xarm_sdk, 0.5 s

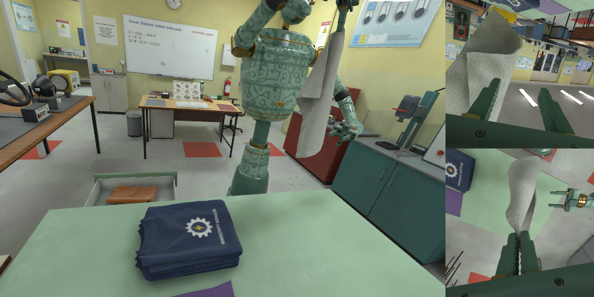R 372 37 1621, 17 0 -98, -59 80 -10, 5. L 398 197 1172, 39 -92 -9, 92 39 0, 55. Base. Camera 1132 -633 1459, -86 29 -41, 26 96 13
right.set_servo_cartesian([372.0, 36.7, 1620.7, -174.2, 8.1, -142.8])
right.set_gripper_position(40)
left.set_servo_cartesian([398.1, 197.3, 1172.2, -177.8, 84.9, 115.1])
left.set_gripper_position(424)
base.move(0.0, 0.0, 0.0)

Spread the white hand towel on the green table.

right.set_servo_cartesian([397.3, 29.1, 1621.9, -175.2, 8.6, -151.2])
right.set_gripper_position(53)
left.set_servo_cartesian([402.1, 172.7, 1172.9, -178.2, 84.9, 124.4])
base.move(0.0, 0.1, 0.0)
